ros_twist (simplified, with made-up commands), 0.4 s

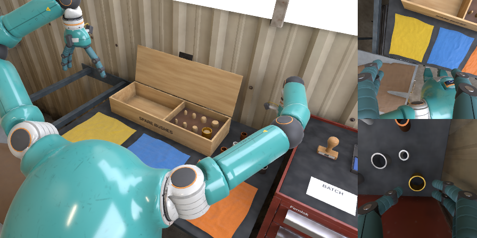R 640 -452 74, 1 0 -100, 99 -12 1, 55, tips 0 -36 146, 12 36 147, -12 36 147. L 364 246 361, 0 0 -100, 0 -100 0, 126, tips 0 75 145, 12 -74 147, -12 -74 147. Base. Camera -280 -339 789, 74 27 -62, 36 -93 2

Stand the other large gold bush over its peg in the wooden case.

right_twist: {linear: {x: -0.001, y: -0.001, z: -0.046}, angular: {x: 0.00, y: 0.00, z: 0.00}}
right_gripper: {position: 0.056}
right_thumb: {thumb_x: 0.000, thumb_y: 0.000, thumb_z: 0.000}
right_index: {index_x: 0.000, index_y: 0.000, index_z: 0.000}
right_middle: {middle_x: 0.000, middle_y: 0.000, middle_z: 0.000}
left_twist: {linear: {x: 0.000, y: 0.000, z: 0.000}, angular: {x: 0.00, y: 0.00, z: 0.00}}
left_gripper: {position: 0.126}
left_thumb: {thumb_x: 0.000, thumb_y: 0.000, thumb_z: 0.000}
left_index: {index_x: 0.000, index_y: 0.000, index_z: 0.000}
left_middle: {middle_x: 0.000, middle_y: 0.000, middle_z: 0.000}
cmd_vel: {linear: {x: 0.000, y: 0.000}, angular: {z: 0.000}}
